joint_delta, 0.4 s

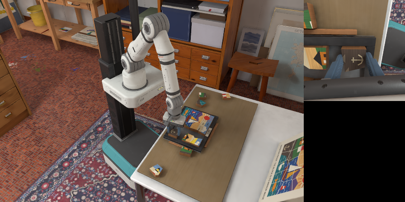R joints 9 35 129 1 17 -123, 455 -63 50, -1 1 -100, -92 -40 0, 48. Torso joints 479. Base. Camera 1089 -761 1078, -58 50 -65, 68 73 -4

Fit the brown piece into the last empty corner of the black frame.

R501507500500493499488 B500500500
